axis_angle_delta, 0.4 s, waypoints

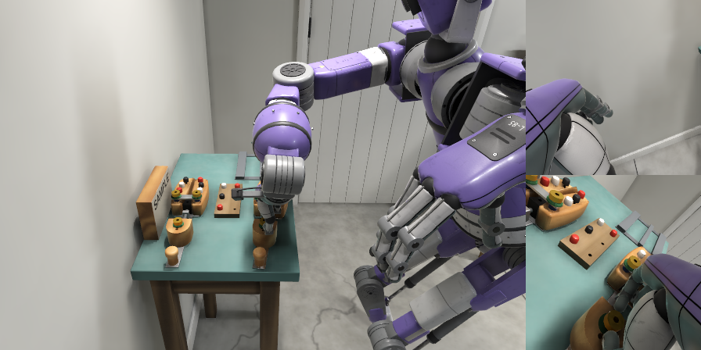R 437 67 48, 0 0 -100, 14 -99 0, 14, tips 17 26 107, 18 67 108, 7 44 69, -10 41 62. L 269 441 332, -1 0 -100, -98 -18 1, 96, tips 15 12 123, 21 -106 124, 4 -106 125, -13 -107 122. Base. Camera 438 709 573, 1 -85 -52, -100 -1 0

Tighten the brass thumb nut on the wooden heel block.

right position: 0.3 -0.2 0.0; rotation: 0.00 0.00 1.00 50.1; gripper: 1.3; thumb: 0.0 0.1 -0.1; index: -0.1 -0.1 0.0; middle: 0.0 -0.1 0.5; ring: 0.0 -0.1 0.3
left position: 0.1 -0.1 0.1; rotation: -0.38 -0.21 -0.90 0.5
base: 0.0 0.0 0.0
